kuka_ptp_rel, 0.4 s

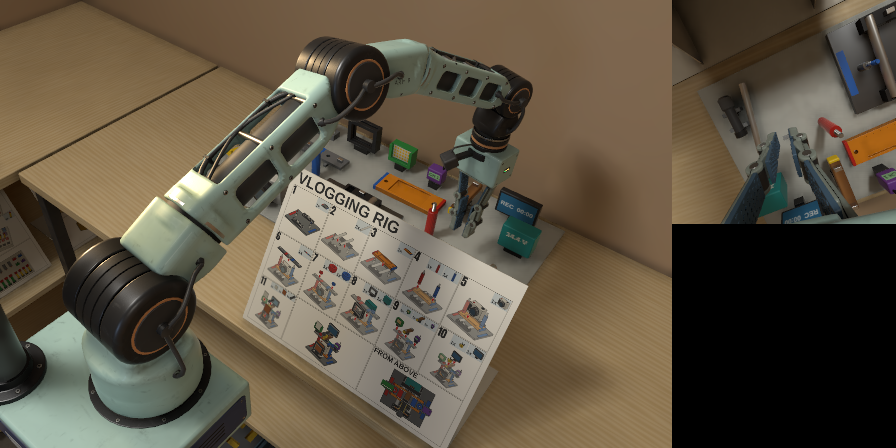R joints 4 61 -16 56 15 68 -10, 657 -128 114, -7 1 -100, 15 99 0, 18. Torso joints 416. Base. Camera -199 -425 912, 60 41 -69, 61 -79 5

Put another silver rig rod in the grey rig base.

PTP_REL {A1 5.86, A2 7.12, A3 0.01, A4 -8.80, A5 0.25, A6 2.21, A7 -1.35}
